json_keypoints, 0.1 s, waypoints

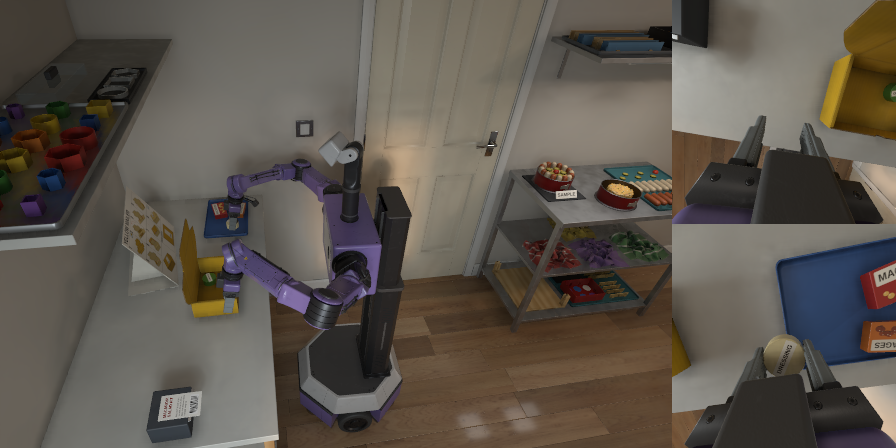R 520 -321 862, 20 1 -98, 6 -100 0, 53. L 482 249 964, 21 3 -98, 6 -100 -2, 50. Base. Camera 286 1229 2019, -12 -79 -60, -99 12 4
{"right": {"points": [495.8, -321.7, 979.9, 518.1, -284.6, 862.2, 522.2, -357.1, 862.5]}, "left": {"points": [456.7, 244.5, 1080.6, 484.5, 213.5, 962.7, 480.5, 283.6, 964.3]}, "base": [0.0, 0.0, 0.000]}

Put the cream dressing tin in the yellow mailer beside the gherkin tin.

{"right": {"points": [500.6, -185.9, 1023.8, 523.6, -149.8, 906.4, 527.6, -219.3, 906.4]}, "left": {"points": [457.1, 244.0, 1079.7, 485.3, 213.1, 961.9, 481.7, 283.2, 963.5]}, "base": [0.0, 0.0, -0.001]}
